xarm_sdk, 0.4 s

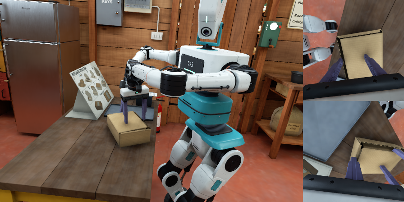R 417 -205 83, 27 26 -93, -17 96 22, 0. L 386 -61 92, -8 -7 -99, 99 8 -8, 83. Base. Camera 681 860 541, -36 -87 -34, -93 35 8
right.set_servo_cartesian([417.5, -205.5, 83.3, 166.4, 17.7, -174.3])
right.set_gripper_position(0)
left.set_servo_cartesian([386.4, -61.2, 92.2, -175.2, 3.4, 94.6])
left.set_gripper_position(549)
base.move(0.0, 0.0, 0.0)

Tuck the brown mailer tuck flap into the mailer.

right.set_servo_cartesian([412.4, -209.7, 91.7, 167.0, 16.2, -174.9])
right.set_gripper_position(2)
left.set_servo_cartesian([383.2, -61.0, 94.5, -174.1, 3.2, 94.6])
left.set_gripper_position(545)
base.move(-0.1, 0.0, 0.0)
